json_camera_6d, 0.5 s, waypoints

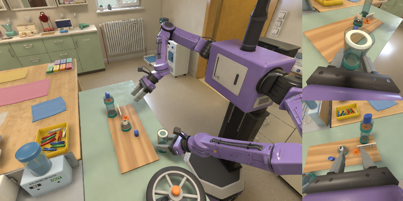R -88 -23 864, -69 69 20, -35 -57 74, 48. L 53 204 753, -74 14 66, 51 -53 68, 51. Base. Camera 658, -4 -80 -60
{"right": {"position": [-0.088, -0.023, 0.864], "rotation": [-0.627, -0.440, -0.643, -0.355, -0.573, 0.738], "gripper": 0.048}, "left": {"position": [0.053, 0.204, 0.753], "rotation": [-0.448, -0.836, -0.317, 0.509, -0.530, 0.679], "gripper": 0.051}, "base": [0.000, 0.000, 0.000]}

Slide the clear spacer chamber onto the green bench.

{"right": {"position": [-0.120, 0.058, 0.910], "rotation": [-0.654, -0.570, -0.498, -0.089, -0.595, 0.799], "gripper": 0.048}, "left": {"position": [0.055, 0.206, 0.754], "rotation": [-0.448, -0.836, -0.316, 0.508, -0.529, 0.679], "gripper": 0.042}, "base": [0.000, 0.000, 0.000]}
